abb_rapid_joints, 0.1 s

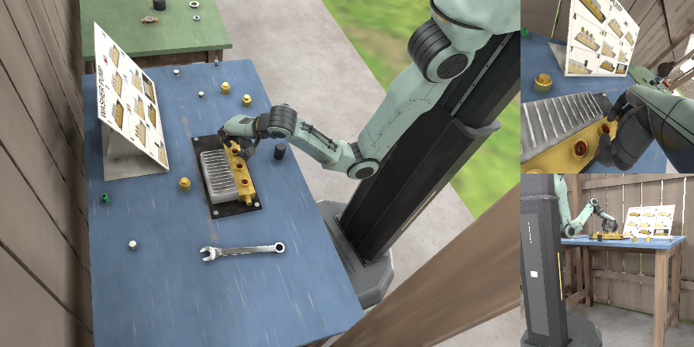R joints 14 3 128 -31 -102 37, 484 -201 908, 2 -5 -100, 40 -91 5, 16, tips 22 31 129, 23 79 130, 9 53 79, -14 50 71. Torso joints 626. Base. Camera 813 484 1817, -32 -51 -80, -91 41 11
MoveAbsJ [14.4,3.2,127.7,-31.2,-101.7,37.1], vmax, fine, tool0;
g_MoveTo 15.7;
Set_thumb [22.3,31.0,128.9];
Set_index [23.2,78.8,130.3];
Set_middle [8.5,52.8,79.5];
Set_ring [-13.6,50.2,70.9];
Set_torso [625.8];
Set_base [0.0,0.0,0.0];

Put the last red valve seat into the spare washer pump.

MoveAbsJ [13.9,4.3,129.3,-31.7,-103.8,36.2], vmax, fine, tool0;
g_MoveTo 19.5;
Set_thumb [22.4,28.7,129.2];
Set_index [22.7,81.3,130.2];
Set_middle [7.5,53.0,86.3];
Set_ring [-13.6,48.2,78.0];
Set_base [-0.2,0.0,0.0];
